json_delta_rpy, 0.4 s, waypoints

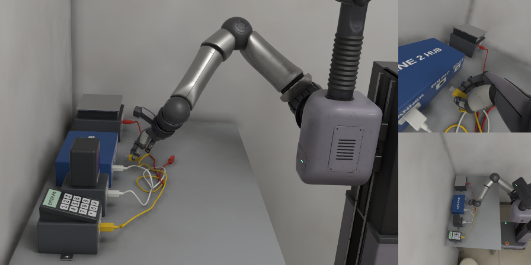R 542 -141 47, 49 15 -86, 7 -99 -13, 12, tips 14 29 103, 20 53 105, 5 53 105, -8 36 47. Base. Camera 495 1254 649, -8 -93 -35, -100 6 6

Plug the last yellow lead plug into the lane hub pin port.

{"arm": {"position": {"x": 18.5, "y": -0.8, "z": -0.7}, "rotation": {"roll": 2.6, "pitch": -1.0, "yaw": 0.9}, "grip": 0.00, "thumb": {"thumb_x": 0.6, "thumb_y": 15.1, "thumb_z": -5.7}, "index": {"index_x": -1.4, "index_y": -9.6, "index_z": -3.0}, "middle": {"middle_x": -0.6, "middle_y": -9.3, "middle_z": -3.8}, "ring": {"ring_x": 0.0, "ring_y": 0.0, "ring_z": -0.1}}, "base": {"forward": 0.1, "left": 0.0, "turn_left": 0.0}}
